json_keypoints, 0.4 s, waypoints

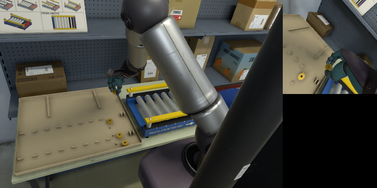R 569 104 146, 0 0 -100, 97 25 0, 20, tips 15 28 124, 24 61 125, 6 63 125, -10 40 59, -21 39 54. Base. Camera -157 358 710, 71 -38 -59, -39 -91 13
{"arm": {"points": [569.0, 104.8, 266.0, 549.8, 99.5, 146.0, 588.0, 109.5, 145.9], "thumb": [14.7, 27.8, 124.4], "index": [23.9, 61.5, 125.1], "middle": [5.7, 63.1, 125.1], "ring": [-9.6, 39.9, 59.3], "little": [-21.0, 39.3, 53.7]}, "base": [0.0, 0.0, 0.000]}

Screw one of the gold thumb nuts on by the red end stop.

{"arm": {"points": [569.9, 105.0, 276.5, 557.7, 101.5, 156.5, 581.5, 107.7, 156.4], "thumb": [16.6, 42.6, 120.4], "index": [22.7, 54.2, 122.6], "middle": [5.5, 57.3, 122.8], "ring": [-10.6, 41.8, 56.4], "little": [-21.3, 41.1, 50.9]}}
